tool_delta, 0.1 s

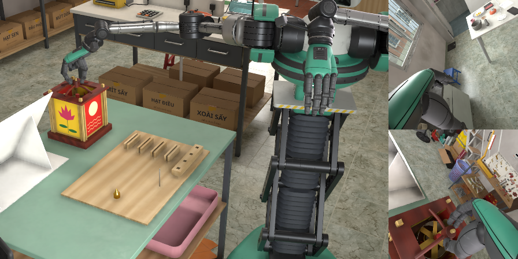R -420 822 1767, -2 100 0, -100 -2 -8, 26, tips 15 23 124, 24 64 125, 6 65 125, -10 42 56, -22 42 51. L 308 573 1163, 0 100 0, 11 0 99, 96, tips 15 12 123, 21 -106 124, 4 -106 125, -13 -107 122, -28 -104 102. Base. Camera 1056, 2 50 87, 100 -3 0

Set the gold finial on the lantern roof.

R500500501500500500509t500498500i500506501m500507500r500499504l501498505 L500500500 B500500500
